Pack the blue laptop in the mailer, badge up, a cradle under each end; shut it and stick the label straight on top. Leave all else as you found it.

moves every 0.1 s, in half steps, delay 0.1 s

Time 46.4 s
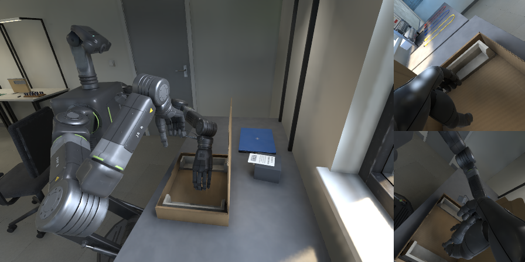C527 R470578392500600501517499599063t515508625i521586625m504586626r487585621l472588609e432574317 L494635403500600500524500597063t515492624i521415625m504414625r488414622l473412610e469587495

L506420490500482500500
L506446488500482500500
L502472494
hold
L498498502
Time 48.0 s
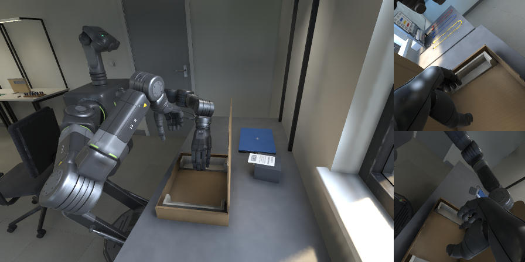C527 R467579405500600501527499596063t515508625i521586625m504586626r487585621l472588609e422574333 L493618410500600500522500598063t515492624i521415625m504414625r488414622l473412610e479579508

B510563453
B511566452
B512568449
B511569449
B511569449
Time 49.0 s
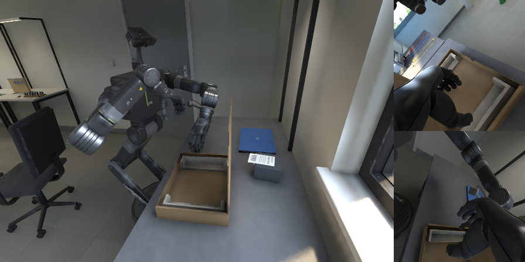C527 R467579445501600500558499581063t515508625i521586625m504586626r487585621l472588609e399574396 L493618441500600500554500584063t515492624i521415625m504414625r488414622l473412610e515578538

B507544468
B505537473
B504528479
B503520485
B501511491
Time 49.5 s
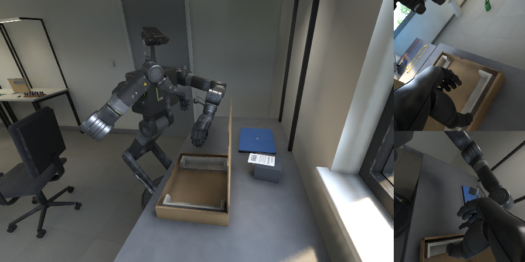C527 R471578459500600500568500573063t515508625i521586625m504586626r487585621l472588609e397574417 L497618452500600500564500577063t515492624i521415625m504414625r488414622l473412610e529578545

hold
hold
hold
hold
hold
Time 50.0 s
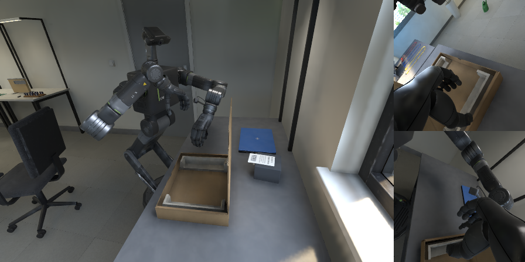C527 R470579461501600501569499572063t515508625i521586625m504586626r487585621l472588609e397574420 L496618453500600500566500576063t515492624i521415625m504414625r488414622l473412610e530578545

hold
hold
hold
hold
Rt501499500i500502500m500497499
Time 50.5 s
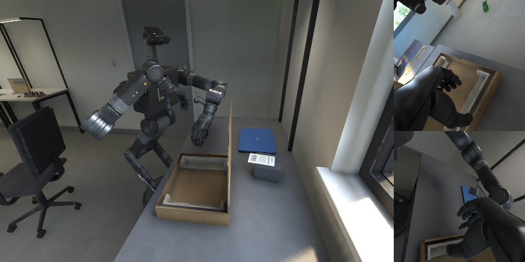C527 R471579461501600500569499572063t515508625i521586625m504586626r487585621l472588609e397574420 L497618454500600500566500576063t515492624i521415625m504414625r488414622l473412610e530578545

Rt500493501i498508501m500482492r501489498l501496501
Rt500486500i496515500m501464474r501469485l504473498
Rt500483498i495516498m502464457r502457461l507453480
Rt501487498i498511498m500478459r502469453l506457456
Rm501492475r502486465l503479456
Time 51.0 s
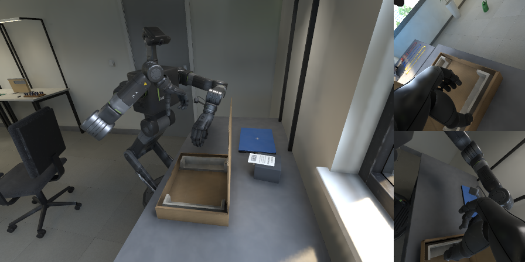C527 R471579461501600500569499572064t515498625i519597626m507558609r488562612l475570610e397574420 L497618454500600500566500576063t515492624i521415625m504414625r488414622l473412610e530578546

Rt500497499i498502499r501498485
Rm500499497
Rr500500498l501500498
Rm500500499r500500498l501500498
R502498506t500509502i500491502r500500497l500501497 L502498506t500503500i500497500m500497500r500497500l500496499
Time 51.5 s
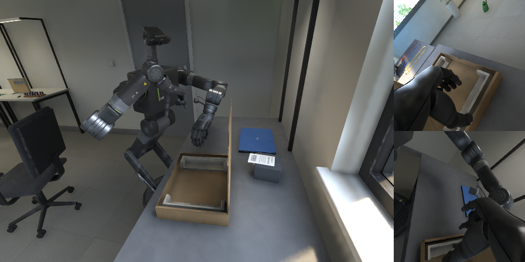C527 R471579461501600500569499572071t515488623i515605624m506543574r490540569l479538562e397574420 L497618454500600500566500576063t515492624i521415625m504414625r488414622l473412610e530578545

R508500512502504499500t500514502i500485502 L510498519500496500500t500509500i500491500m500491500r500491500l500492497
R516504521501508497500t500511502i500491502 L524498540500490500500t500514500i500488500m500486500r500487500l500489495
R529512533502514496500t500506501i500494501m500500499r500501498l500500499 L544500567502482499500t500516499i500487500m500484500r500485500l500489495
R540520543504520495500t500500499i500499500m500500501r500500499l501500500 L561500586502476499500t500512499i500491500m500488500l500492496
R550526546506524494500t500501499m500500501l500500501 L574502595504470499500i500494499r500493500l499493497e551496603
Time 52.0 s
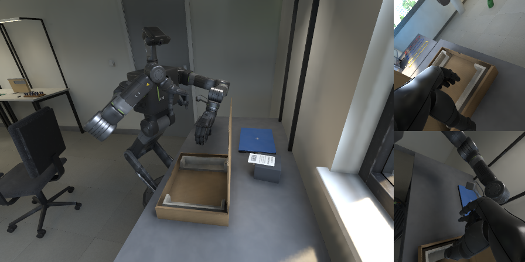C527 R474580464502600501573497568053t515500625i515593626m506544574r490540566l479539559e399575420 L501618460501600500561499580090t515506624i521402625m504400626r488401622l473403606e535579553

R554530546506524491500t500502499i500499499l500500501 L580500593504464499500i500496499l499496498
R561538542506526491500t500505500i500498499 L591498588504460499500
R567546540505528489500i500497499m500500499 L600496583504454499500
R577552538505530489500t500507500i500496500l500500499 L610500573507448500500
R585558538505530489500t500501500i500499500 L615502563507442500500
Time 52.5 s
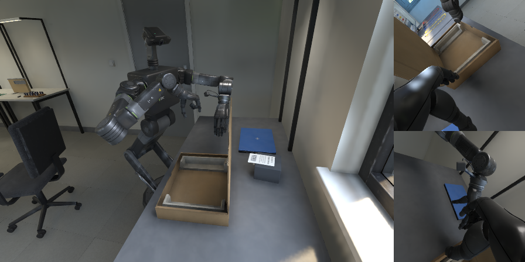C527 R491590476510599505587489548046t515505624i515589625m506544574r490540566l479539560e408581421 L525618485500600504528496596096t515512623i521394624m504394625r488393622l472396602e546578579

R591560536505528489500 L616502549508440502500e506484553
R593562537502528489500l501500500 L613504538508440502500e504482536
R597564539502526489500 L614508528508438502500
R600568542501524490500 L611514520507434503500
R601564544502522492500 L604516513506434501500
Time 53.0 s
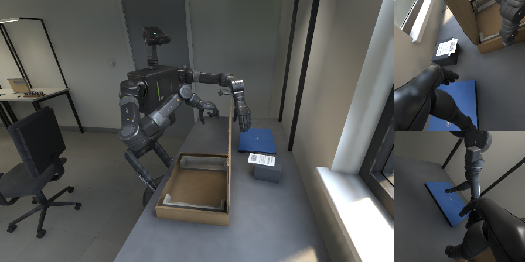C527 R515606485519598506595480526045t515505624i515588625m506544574r490540566l479539559e425593428 L555620495494599510475489596096t515512623i521394624m504394625r488393622l472396602e547575592

R602562546500520493500 L599520509504436502500
R602560550500518493500 L594522505505436504500
R603560555500518493500 L591526505505436504500
R602558557500516493500 L586528503503434505500e496500454
R601554558500514493500 L582530504503436505500e493500449
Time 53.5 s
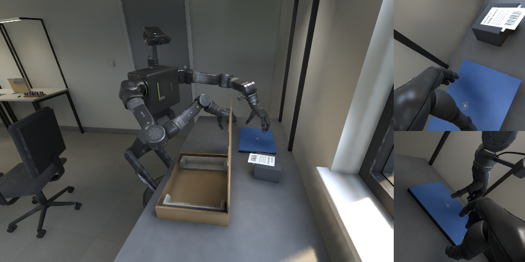C527 R541622497525597503596475510045t515505624i515588625m506544574r490540566l479539559e445605443 L579626497485599508428483567096t515512623i521394624m504394625r488393622l472396602e547576587

R596550559498512494500 L573530502503438505500e490502444
R584542555498512494500 L562528503502446503500
R565532544 L546522501502458503500
R542520527501506497500 L529514500501472502500
R519508511499504498500 L512506500
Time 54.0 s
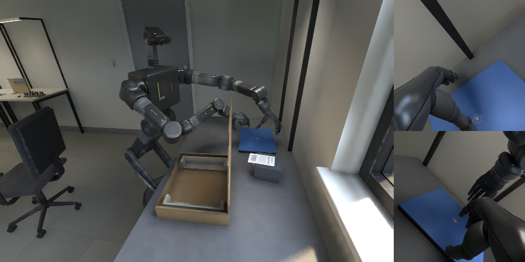C527 R562633511529596501596471502045t515505624i515588625m506544574r490540566l479539559e461610463 L596634498477597501406478528096t515512623i521394624m504394625r488393622l472396602e545576574

hold
R497498499
hold
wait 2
L496496498
R498498497
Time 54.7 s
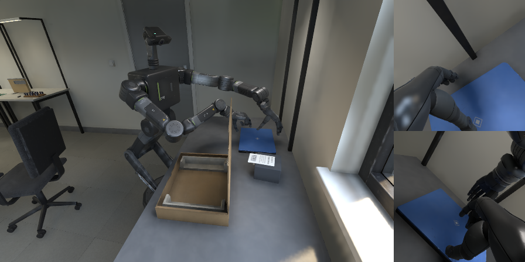C527 R564633512529596500596471501045t515505624i515588625m506544574r490540566l479539559e462610466 L597634498478597501406478525096t515512623i521394624m504394625r488393622l472396602e544577572

L495496496
hold
R496496498
hold
hold
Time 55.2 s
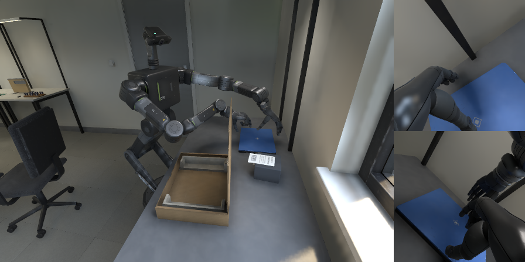C527 R564633511529596500596471501045t515505624i515588625m506544574r490540566l479539559e462610466 L596634497478597501406478525096t515512623i521394624m504394625r488393622l472396602e544577572

R497504499 L497502499
R497514499 L497512499
R497530499e496508501 L497528499
R497542499e492512503 L497542499
R499548498e491514508 L496548501
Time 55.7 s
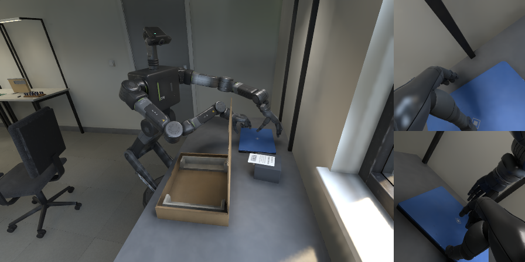C527 R563638511529596500596471501045t515505624i515588625m506544574r490540566l479539559e462611466 L597638497478597501406478525096t515512623i521394624m504394625r488393622l472396602e544578572

R502544499e492514510 L493544500
R506534498 L489534502
R511520498 L483522504
R517508493 L482508505
R522502493 L480502506
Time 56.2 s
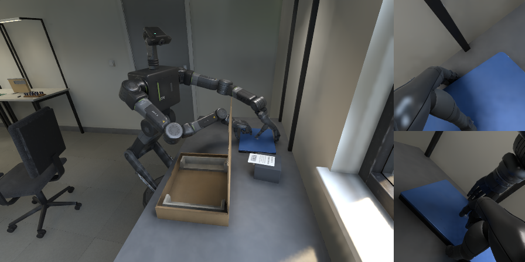C527 R566647511529596500596471501045t515505624i515588625m506544574r490540566l479539559e461613468 L595648497478598500406478525096t515512623i521394624m504393625r488393622l472396602e542583571

R523498492 L481502503
R523498492t500504500 L482502502
R521498491t499509501 L485502503i500504501
R518500491t498513501e512486500 L485502503i500507503m500505501
Rt496516501e509486496 L486502500i499509503m500508501r500506501
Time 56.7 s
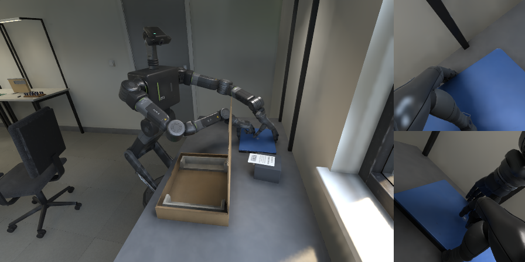C527 R570647510528596500596472501057t520494623i515588625m506544574r490540566l479539559e464611470 L592648498479598500405480525096t515512623i522387621m504388624r488388620l472396602e543584575

Rt495519501 Li499511504m500510501
Rt493522501 Li499513505m499512502r500509502
Rt492524500 Li499514505m499513502r500510503
Rt491526500 Li499516506m500514503r500511503
Rt491528499 Li499517506m500515503r500512503
Rt491530498 Li499519506m500516503
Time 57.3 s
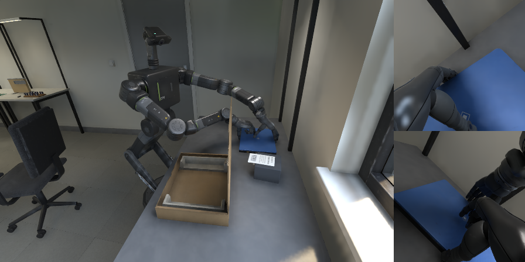C527 R571647510527596501596473500057t520494624i515588625m506544574r490540566l479539559e465609470 L593648499479598500405480525096t515512623i521387621m504388623r488388620l472396602e543584575

R508498490t490532497 Li499519506m500516503r500513504
Rt490532497 Li499520506m500517502
Rt489532497 Li499521506m500517502r500513504
R511494488t489532496 L477500498i499522506m500518502r500514504
R511488488t489533496 L477494498i499523506m500519502r500515503
R511482488t489534495 L477488498i499524506
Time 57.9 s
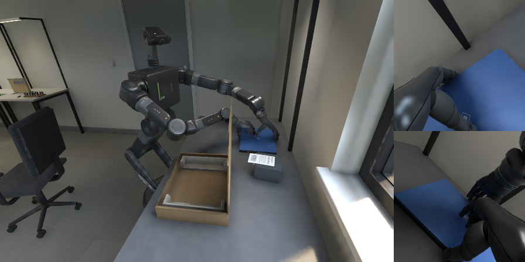C527 R570647510526596501596474500053t518498624i515588625m506544574r490540566l479539559e465609470 L594648499479598500405480525096t515512623i521389622m504389624r487390621l472396602e543584575

R507470488t489535495 L472476497i499524506m500520502r500515503
R499454491497500492500t488536495 L461466499i500524506m500520502
R486440497497502492500t489537494 L449456502501502504500i500523506r500515503
R474434500498502494500t489538494 L434454505501504504500m500520502e511480531
R463434505498504494500t490539494 L419456508502506503500m500520502e511478536
